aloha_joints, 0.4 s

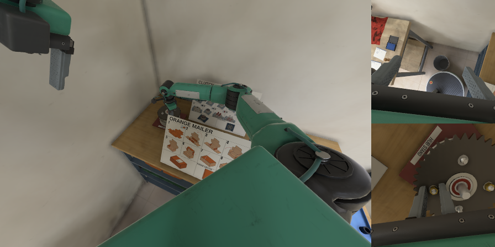R joints 71 35 -82 73 -105 82 -51, 699 -254 112, 1 -1 -100, 100 -2 1, 21. L joints 151 15 -105 106 133 -115 -66, 379 99 619, 10 59 -80, 64 -66 -40, 110. Torso joints 806. Base. Head -30 49. Camera 124 -40 714, 57 -33 -75, -50 -87 0
[2.634, 0.267, -1.837, 1.857, 2.330, -2.012, -1.150, 1.00, 1.238, 0.606, -1.436, 1.269, -1.826, 1.432, -0.890, 0.19, 0.806, 0.000, 0.000, 0.000, -0.520, 0.851]

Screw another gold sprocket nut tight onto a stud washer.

[2.634, 0.267, -1.837, 1.857, 2.330, -2.012, -1.150, 1.00, 1.271, 0.604, -1.493, 1.260, -1.787, 1.409, -1.839, 0.19, 0.806, 0.000, 0.000, 0.000, -0.518, 0.851]
